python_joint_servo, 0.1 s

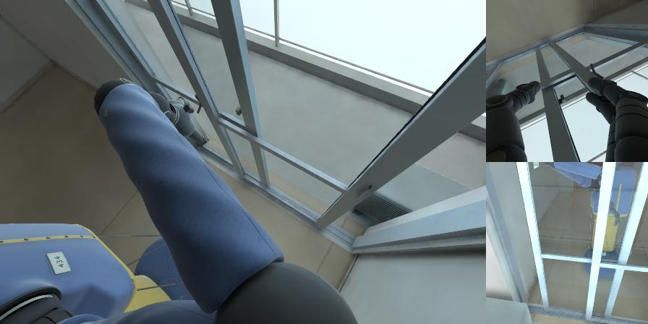R joints 128 38 -111 127 -60 5 113, 689 -69 1110, 35 24 -91, 32 88 36, 85, tips 0 -59 177, 15 48 178, -15 48 178. Torso joints 634. Camera 502 -524 1739, 23 34 -91, 57 -81 -16
arm.servo_j([2.233, 0.668, -1.934, 2.210, -1.054, 0.086, 1.976])
arm.gripper.move(0.085)
arm.move_thumb(0.000, -0.059, 0.177)
arm.move_index(0.015, 0.048, 0.178)
arm.move_middle(-0.015, 0.048, 0.178)
torso.move(0.634)

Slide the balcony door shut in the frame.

arm.servo_j([2.213, 0.802, -1.965, 2.295, -1.022, -0.067, 2.011])
arm.gripper.move(0.072)
arm.move_thumb(0.000, -0.049, 0.177)
arm.move_index(0.015, 0.044, 0.178)
arm.move_middle(-0.015, 0.044, 0.178)
